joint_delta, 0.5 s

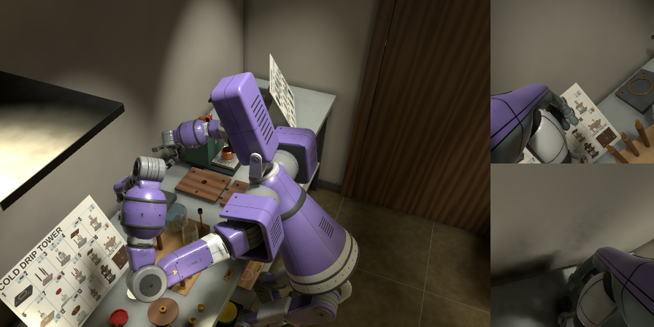R joints 111 29 -106 44 55 -70 82, 675 -385 25, -13 -16 -98, 57 -82 6, 30, tips 15 24 124, 24 69 125, 6 69 125, -10 40 66. L joints 108 59 -24 125 85 -115 44, 419 251 384, 0 0 -100, -99 15 0, 43, tips 15 -18 124, 24 -75 126, 6 -76 125, -10 -40 66. Torso joints 366. Base. Camera -247 980 1313, 30 -71 -64, -92 -39 1

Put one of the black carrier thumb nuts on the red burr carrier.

R488491502482497512500485t500507500i500490500m500491500r500500500 L500500500500500500500499t500499500i500501500r500500500
